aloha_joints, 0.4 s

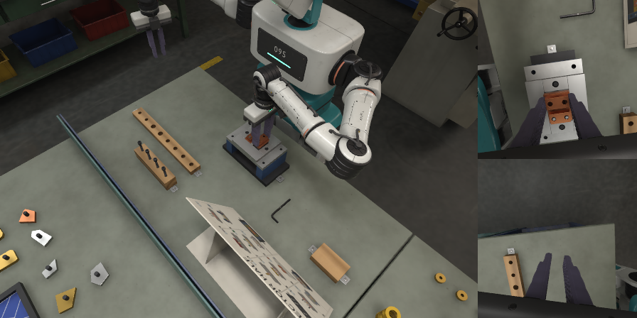R joints 97 90 -75 115 100 -110 -48, 331 -441 194, 1 0 -100, -97 26 -1, 22. L joints 93 32 -81 130 99 -97 9, 299 90 135, 0 0 -100, 100 0 0, 42. Torso joints 362. Base. Camera 820 542 983, -39 -42 -82, -74 67 1
[1.629, 0.554, -1.407, 2.260, 1.732, -1.690, 0.153, 0.33, 1.702, 1.565, -1.305, 2.003, 1.745, -1.919, -0.839, 0.17, 0.362, 0.000, 0.000, 0.000]

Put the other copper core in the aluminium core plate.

[1.610, 0.555, -1.425, 2.267, 1.701, -1.678, 0.154, 0.25, 1.702, 1.565, -1.305, 2.004, 1.745, -1.919, -0.840, 0.17, 0.362, 0.000, 0.000, 0.000]
